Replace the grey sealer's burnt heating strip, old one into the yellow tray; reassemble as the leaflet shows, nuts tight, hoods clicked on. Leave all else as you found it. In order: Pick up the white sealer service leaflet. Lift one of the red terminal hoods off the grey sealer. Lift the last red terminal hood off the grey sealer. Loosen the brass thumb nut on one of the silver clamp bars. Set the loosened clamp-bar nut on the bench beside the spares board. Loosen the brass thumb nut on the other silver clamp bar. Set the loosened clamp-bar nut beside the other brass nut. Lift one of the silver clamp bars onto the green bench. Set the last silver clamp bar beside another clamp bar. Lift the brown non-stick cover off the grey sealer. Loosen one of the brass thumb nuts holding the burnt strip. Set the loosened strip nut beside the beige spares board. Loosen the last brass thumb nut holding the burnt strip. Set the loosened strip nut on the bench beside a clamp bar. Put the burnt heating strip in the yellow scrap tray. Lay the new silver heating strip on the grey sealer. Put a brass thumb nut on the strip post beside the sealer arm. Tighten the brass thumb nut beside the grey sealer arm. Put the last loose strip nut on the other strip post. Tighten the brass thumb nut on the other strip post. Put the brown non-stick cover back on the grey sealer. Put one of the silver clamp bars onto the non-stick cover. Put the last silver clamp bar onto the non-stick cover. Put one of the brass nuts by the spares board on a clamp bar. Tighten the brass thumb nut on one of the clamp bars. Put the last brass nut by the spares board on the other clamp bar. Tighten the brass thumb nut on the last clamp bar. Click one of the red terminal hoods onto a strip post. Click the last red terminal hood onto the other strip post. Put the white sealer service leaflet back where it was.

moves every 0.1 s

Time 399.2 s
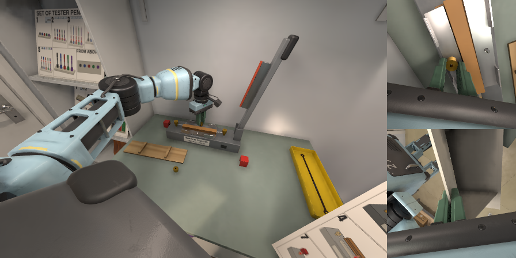C539 R599551233453587484582550528003e623521167 L508601387500600500417499444019e447540342 E537539

L499500500501555500500e499499500
L499500500501556500500
L499500500501555501500
L499500500501555501500
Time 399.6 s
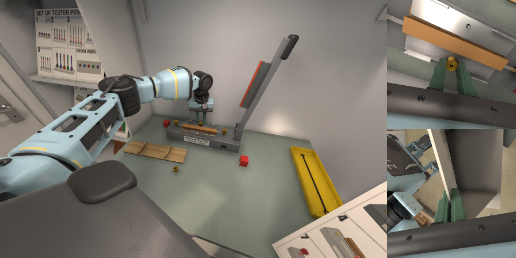C539 R599551233453587484582550528003e622520167 L508601387500600500403500523019e447540342 E537539

L499500500501555501500e499500499
L499500500501556500500
L498500500501555501500
L498500500501555501500e500498500
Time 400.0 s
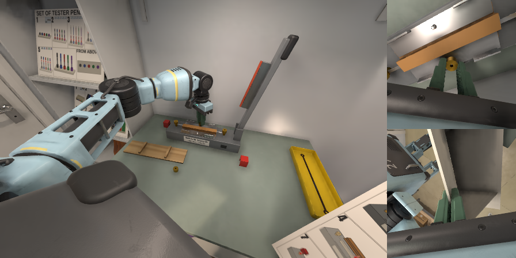C539 R599551233453587484582550528003e622520167 L508601387500600500451500587019e446541342 E537539

L498500500502555501500
L498500500502555501500
L498500500501555501500
L498500500501556501500e500498500
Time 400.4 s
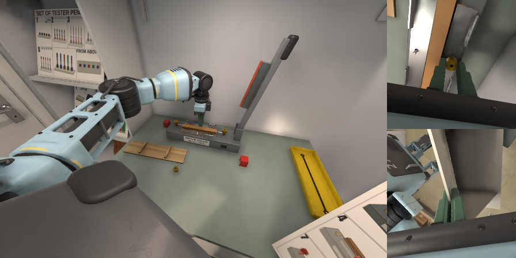C539 R599551233453587484582550528003e622520167 L508601387500600500531500595019e446542342 E537539

L498500501502555501500
L498500501502555500500
L498500501501554500500
L498500501501554500500e499500500
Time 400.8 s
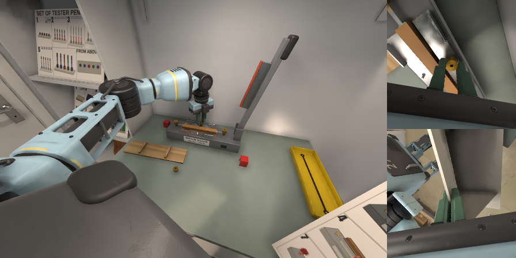C539 R599551233453587484582550528003e622521167 L508601387500600499591500541019e446542342 E537539

L499500501502555500500
L499500501502555500500
L499500501502552500500e498500500
L499500501501544500500
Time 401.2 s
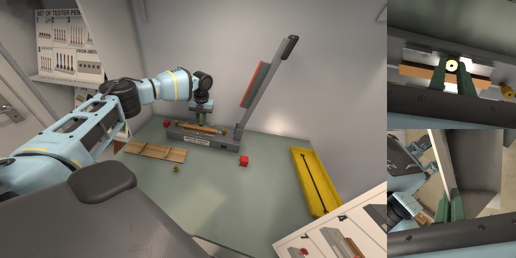C539 R599551233453587484582550528003e623520167 L508601387500600500594500465019e446542342 E537539

L499500501501526500500
L499500501501509500500
hold
hold
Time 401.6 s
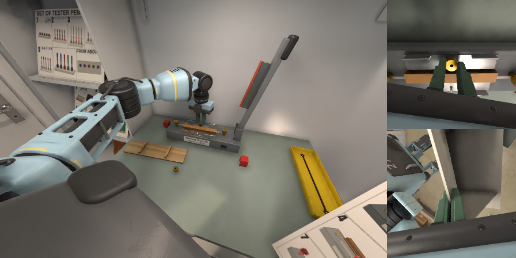C539 R599551233453587484582550528003e622521167 L508601387500600500587500450019e446543342 E537539

L499500501500500500510
hold
hold
hold
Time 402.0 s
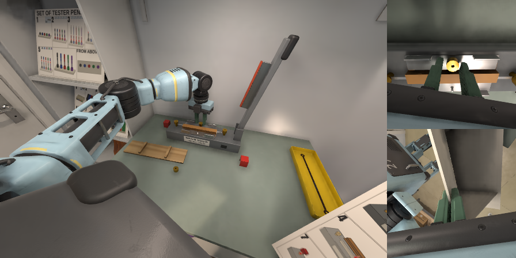C539 R599551233453587484582550528003e623521167 L508601387500600500587500450029e446543342 E537539

L501500500500489500500
L500500500500471500500
L500500500499457500500e501497500
L500500500499449500500
